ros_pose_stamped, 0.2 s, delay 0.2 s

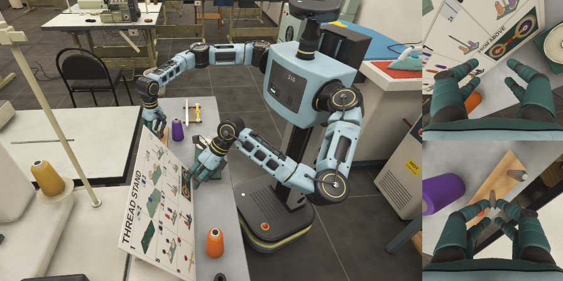R 594 -227 86, 0 0 -100, 93 37 0, 10, tips 18 -13 132, 19 13 132, -19 11 132, -19 -11 132. L 542 141 131, 47 -10 -88, -79 -49 -37, 46, tips 19 31 131, 19 -31 131, -19 -31 131, -19 31 131. Base. Camera 725 631 754, -32 -68 -66, -91 42 1
right_pose: {position: {x: 0.5944, y: -0.2267, z: 0.0858}, orientation: {x: -0.563, y: -0.826, z: 0.000, w: 0.002}}
right_gripper: {position: 0.0101}
right_thumb: {thumb_x: 0.0185, thumb_y: -0.0131, thumb_z: 0.1317}
right_index: {index_x: 0.0186, index_y: 0.0132, index_z: 0.1319}
right_middle: {middle_x: -0.0186, middle_y: 0.0108, middle_z: 0.1316}
right_ring: {ring_x: -0.0186, ring_y: -0.0114, ring_z: 0.1316}
left_pose: {position: {x: 0.5420, y: 0.1407, z: 0.1309}, orientation: {x: -0.832, y: 0.497, z: -0.231, w: 0.081}}
left_gripper: {position: 0.0458}
left_thumb: {thumb_x: 0.0189, thumb_y: 0.0311, thumb_z: 0.1312}
left_index: {index_x: 0.0186, index_y: -0.0310, index_z: 0.1312}
left_middle: {middle_x: -0.0186, middle_y: -0.0311, middle_z: 0.1311}
left_ring: {ring_x: -0.0186, ring_y: 0.0309, ring_z: 0.1310}
base: {forward: 0.0000, left: 0.0000, turn_left: 0.000}

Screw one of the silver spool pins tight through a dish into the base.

right_pose: {position: {x: 0.5946, y: -0.2267, z: 0.0857}, orientation: {x: -0.563, y: -0.826, z: 0.000, w: 0.002}}
right_gripper: {position: 0.0000}
right_thumb: {thumb_x: 0.0185, thumb_y: -0.0032, thumb_z: 0.1277}
right_index: {index_x: 0.0186, index_y: -0.0019, index_z: 0.1255}
right_middle: {middle_x: -0.0186, middle_y: -0.0033, middle_z: 0.1259}
right_ring: {ring_x: -0.0186, ring_y: 0.0026, ring_z: 0.1258}
left_pose: {position: {x: 0.5419, y: 0.1407, z: 0.1309}, orientation: {x: -0.832, y: 0.498, z: -0.231, w: 0.082}}
left_thumb: {thumb_x: 0.0189, thumb_y: 0.0313, thumb_z: 0.1312}
left_index: {index_x: 0.0186, index_y: -0.0307, index_z: 0.1308}
left_middle: {middle_x: -0.0186, middle_y: -0.0306, middle_z: 0.1310}
left_ring: {ring_x: -0.0186, ring_y: 0.0308, ring_z: 0.1311}
base: {forward: -0.0001, left: 0.0000, turn_left: 0.000}
